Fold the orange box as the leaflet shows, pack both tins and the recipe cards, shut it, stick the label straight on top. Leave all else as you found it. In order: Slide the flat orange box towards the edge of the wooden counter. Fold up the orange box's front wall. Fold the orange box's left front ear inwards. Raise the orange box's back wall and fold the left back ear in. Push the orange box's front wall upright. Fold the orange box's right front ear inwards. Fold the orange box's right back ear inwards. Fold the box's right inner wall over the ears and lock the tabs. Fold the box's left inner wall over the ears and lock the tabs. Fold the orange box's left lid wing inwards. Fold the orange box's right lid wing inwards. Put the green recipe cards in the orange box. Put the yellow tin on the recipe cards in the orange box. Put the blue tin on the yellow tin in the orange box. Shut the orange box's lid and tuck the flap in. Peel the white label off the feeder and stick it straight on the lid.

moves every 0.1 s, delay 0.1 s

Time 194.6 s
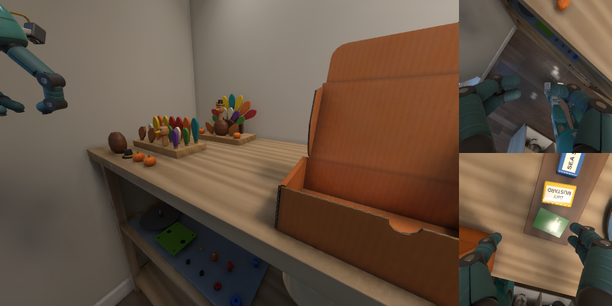C517 R626515295504599514594501467110t500436645i512562646m488563646e639449214 L422504311500599517600500501043t500530629i512471630m488471630e378437241 E500517

R511515496499517501500t500501500i500499500m500499500
R511516496499516501500t500503501i500495501m500496501
R510516496498516500500t500498500i500501500m500501500
R509516497498515500500t500499500
R508519498499512500500
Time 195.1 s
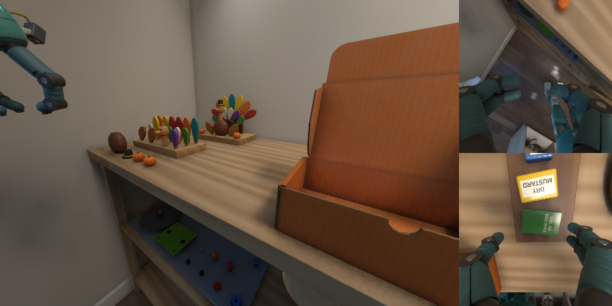C517 R632524293506599509580500440106t500438646i512560647m488561647e639449215 L421504311500599517600500501043t500530629i512471630m488471630e378437241 E500517

R507522499499508500500
R504524501499504500500
R502524502
R502518502
R501511501
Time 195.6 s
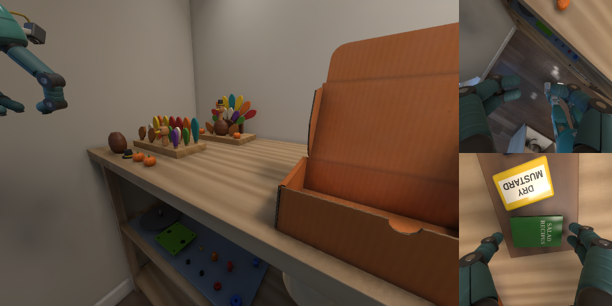C517 R634536293507599507575499434107t500437646i512561647m488561647e638449220 L421504311500599517600500501043t500530629i512471630m488471630e378437241 E500517

hold
R500501500
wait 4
R500498500
R500497499
hold
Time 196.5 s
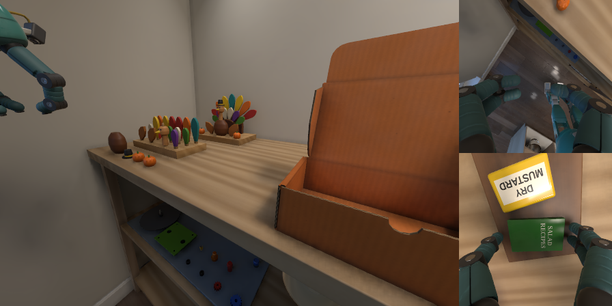C517 R634537293507599508575500434107t500437646i512561647m488561647e638449220 L421504311500599517600500501043t500530629i512471630m488471630e378437241 E500517

hold
R500500500
R500501500
R500503500
R500504500
R500505500
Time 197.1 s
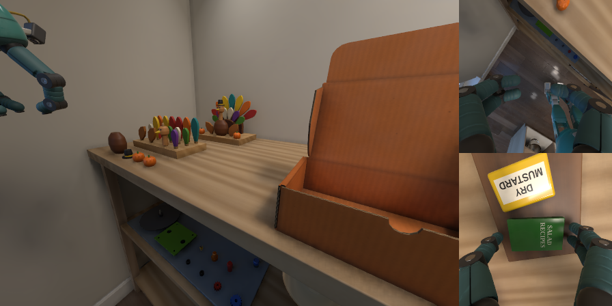C517 R634537293507599507575499434107t500437646i512561647m488561647e638449221 L421504311500599517600500501043t500530629i512471630m488471630e378437241 E500517

R500505500
R500504500
R500500500m500499500
hold
hold
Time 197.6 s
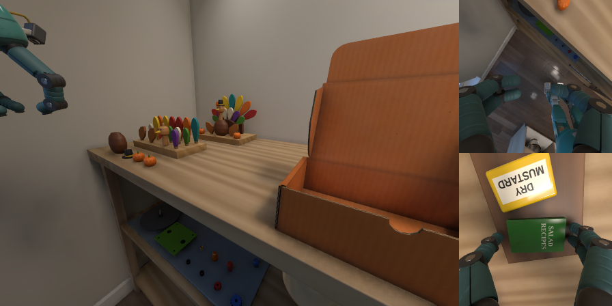C517 R634538293507599507575499434107t500438646i512561647m488562647e638449221 L421504311500599517600500501043t500530629i512471630m488471630e378437241 E500517

hold
hold
hold
R500499499t500505500i500496500m500495500
hold
Rm500495500
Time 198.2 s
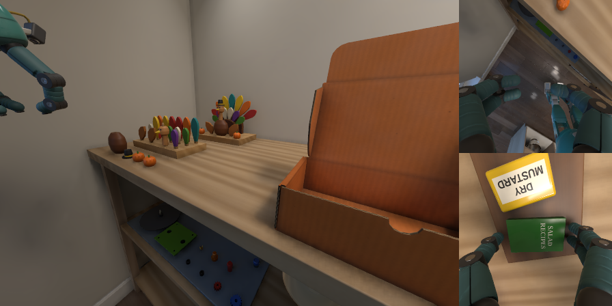C517 R634538293507599507575500434100t500441646i512559647m488558647e638449221 L422504311500599517600500501043t500530629i512471630m488471630e378437241 E500517

Rt500502500i500496500m500495500
Rt500502500i500496500m500495500
Ri500496500m500495500
Rt500503500i500496500m500495500
Rt500503500i500496500m500495500
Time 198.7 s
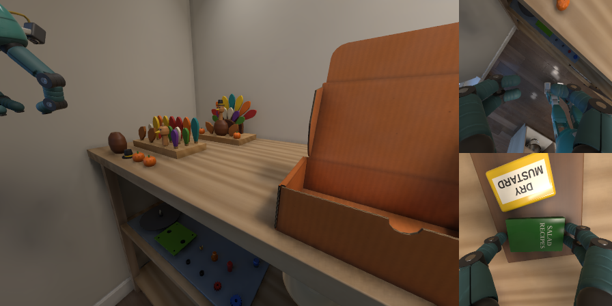C517 R634538293507599507575500434092t500444646i512554647m488552647e638449221 L421504311500599517600500501043t500530629i512471630m488471630e378437241 E500517

Rt500503500i500496500m500495500
Rt500501500i500496500m500499500
Rt500499500i500496500
Rt500501500i500501500
Rt500506500i500498500m500496500
Rt500511500i500495500m500492500
Rt500513500i500491500m500490500
Rm500490500
Rt500513500i500490500m500488500
hold
R500499500
R500495500m500489500
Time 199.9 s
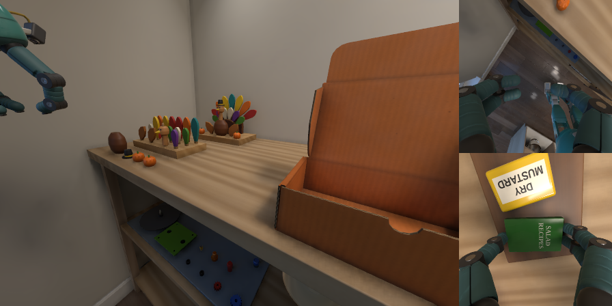C517 R634538293507599507575499434085t500447645i512549647m488549646e638449221 L422504311500599517600500501043t500530629i512471630m488471630e378437241 E500517

R499489500
R495481496
R490474489499498501500
R483470480498496502500
R475470474497494502500
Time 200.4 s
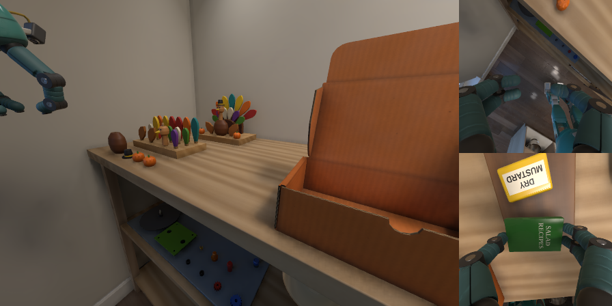C517 R630526288505600506577500436085t500447645i512549647m488549646e639450213 L422504311500599517600500501043t500530629i512471630m488471630e378437241 E500517

R469472470496494502500
R466475469495494503500
R462480470493496503500
R457486473491498504500
R453490478490499503500
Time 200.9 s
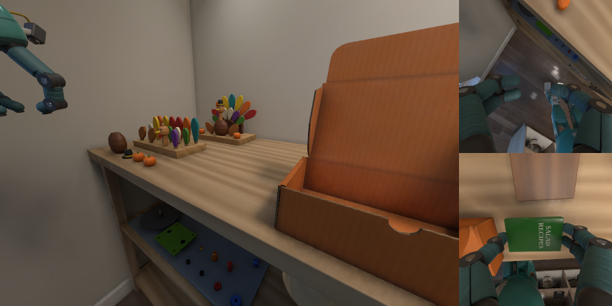C517 R610514272500600497582498443085t500447645i512549647m488549646e640452205 L421504311500599517600500501043t500530629i512471630m488471630e378437241 E500517

R450492483490500502500
R448493492491500499500
R447494501492500496500
R449496510496500495500e478473558
R450499518501500495500e471472557
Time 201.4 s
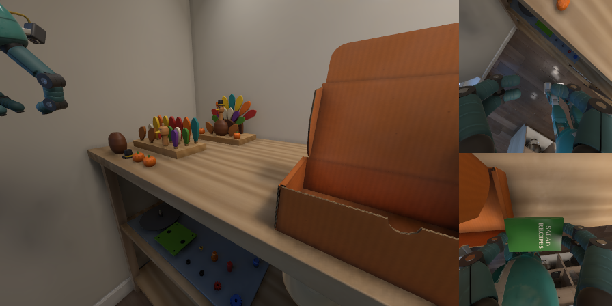C517 R581510269504598483582487444085t500447645i512549647m488549646e633441229 L421504311500599517600500501043t500530629i512471630m488471630e378437241 E500517

R454502524505500495500
R458507527508499497500
R464510527510499500500
R469512526511500502500
R475512524510501503500
